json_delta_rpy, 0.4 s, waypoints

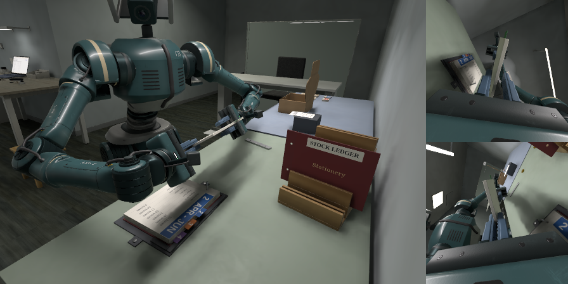R 438 -147 171, -31 95 -7, 57 12 -82, 5. L 383 20 161, 31 -95 6, -57 -13 81, 24. Base. Camera 849 -502 410, -64 66 -39, 72 70 1

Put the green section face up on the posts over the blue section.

{"right": {"position": {"x": 2.9, "y": -18.3, "z": 0.6}, "rotation": {"roll": -0.9, "pitch": 4.4, "yaw": 0.4}, "grip": 0.00}, "left": {"position": {"x": -3.7, "y": 14.3, "z": -1.7}, "rotation": {"roll": -0.2, "pitch": 0.1, "yaw": 0.2}, "grip": 0.28}}
